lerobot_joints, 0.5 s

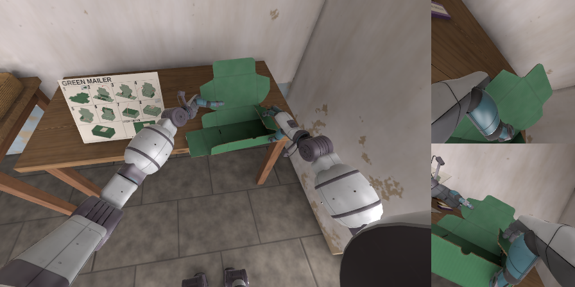R joints 0 33 1 111 35 -26 6, 626 -334 96, 53 21 -82, 83 5 55, 100, tips 22 -2 153, 30 118 155, 6 118 154. L joints 41 15 -40 77 61 -27 71, 796 -115 134, 11 -99 -13, -90 -15 40, 68, tips 21 -13 153, 30 -100 155, 6 -103 154. Torso joints 554. Base. Camera 119 -10 744, 57 -8 -82, -14 -99 0
{"right_j1.pos": -0.4, "right_j2.pos": 32.8, "right_j3.pos": 0.5, "right_j4.pos": 110.9, "right_j5.pos": 35.3, "right_j6.pos": -26.3, "right_j7.pos": 6.1, "right_grip.pos": 84, "right_thumb_x.pos": 21.6, "right_thumb_y.pos": -2.5, "right_thumb_z.pos": 153.1, "right_index_x.pos": 29.9, "right_index_y.pos": 118.4, "right_index_z.pos": 154.7, "right_middle_x.pos": 6.0, "right_middle_y.pos": 118.3, "right_middle_z.pos": 154.5, "left_j1.pos": 40.5, "left_j2.pos": 14.9, "left_j3.pos": -39.7, "left_j4.pos": 77.0, "left_j5.pos": 61.1, "left_j6.pos": -27.1, "left_j7.pos": 71.3, "left_grip.pos": 57, "left_thumb_x.pos": 21.2, "left_thumb_y.pos": -12.6, "left_thumb_z.pos": 153.1, "left_index_x.pos": 30.0, "left_index_y.pos": -99.9, "left_index_z.pos": 154.9, "left_middle_x.pos": 6.1, "left_middle_y.pos": -102.9, "left_middle_z.pos": 154.2, "t1.pos": 554.5, "forward.pos": 0.0, "left.pos": 0.0, "turn_left.pos": 0.0}

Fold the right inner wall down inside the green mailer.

{"right_j1.pos": -0.5, "right_j2.pos": 32.3, "right_j3.pos": 0.8, "right_j4.pos": 110.9, "right_j5.pos": 34.7, "right_j6.pos": -26.1, "right_j7.pos": 6.0, "right_grip.pos": 82, "right_thumb_x.pos": 21.6, "right_thumb_y.pos": -0.8, "right_thumb_z.pos": 153.1, "right_index_x.pos": 30.0, "right_index_y.pos": 117.0, "right_index_z.pos": 154.9, "right_middle_x.pos": 5.9, "right_middle_y.pos": 118.5, "right_middle_z.pos": 154.4, "left_j1.pos": 41.4, "left_j2.pos": 16.3, "left_j3.pos": -41.2, "left_j4.pos": 77.4, "left_j5.pos": 64.6, "left_j6.pos": -27.5, "left_j7.pos": 67.0, "left_grip.pos": 58, "left_thumb_x.pos": 21.2, "left_thumb_y.pos": -12.7, "left_thumb_z.pos": 153.1, "left_index_x.pos": 29.6, "left_index_y.pos": -102.8, "left_index_z.pos": 154.7, "left_middle_x.pos": 6.1, "left_middle_y.pos": -102.4, "left_middle_z.pos": 154.3, "t1.pos": 554.5, "forward.pos": -0.1, "left.pos": 0.0, "turn_left.pos": 0.0}
